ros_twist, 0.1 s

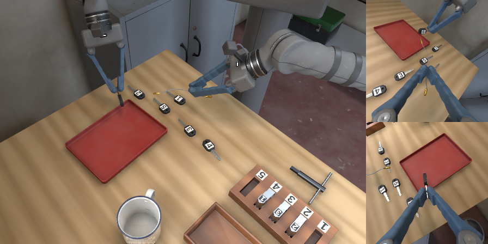R 526 -340 968, 43 37 -82, 65 -76 -1, 1. L 475 -132 986, 15 -78 -61, -97 -25 7, 0. Camera 1046 7 1586, -59 -18 -78, -32 95 3

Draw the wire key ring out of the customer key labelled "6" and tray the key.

right_twist: {linear: {x: 0.217, y: 0.010, z: -0.009}, angular: {x: 0.00, y: 0.00, z: 0.00}}
right_gripper: {position: 0.000}
left_twist: {linear: {x: 0.185, y: 0.092, z: 0.012}, angular: {x: -0.17, y: -0.51, z: -0.42}}
left_gripper: {position: 0.000}
